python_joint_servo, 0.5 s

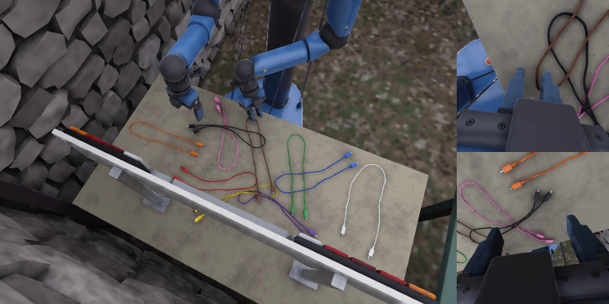R joints -22 19 93 0 -112 22, 506 -40 205, 0 0 -100, 0 -100 0, 94. L joints -37 -14 100 -19 -92 107, 318 126 49, 12 32 -94, 94 -34 0, 26. Torso joints 772. Base. Camera 803 405 1042, -27 -26 -93, -59 81 -5
right.servo_j([-0.392, 0.329, 1.621, 0.000, -1.951, 0.392])
right.gripper.move(0.094)
left.servo_j([-0.647, -0.237, 1.749, -0.329, -1.612, 1.875])
left.gripper.move(0.026)
torso.move(0.772)
base.move(0.000, 0.000, 0.000)

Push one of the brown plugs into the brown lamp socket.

right.servo_j([-0.379, 0.309, 1.657, -0.010, -1.941, 0.375])
right.gripper.move(0.054)
left.servo_j([-0.652, -0.239, 1.790, -0.338, -1.655, 1.857])
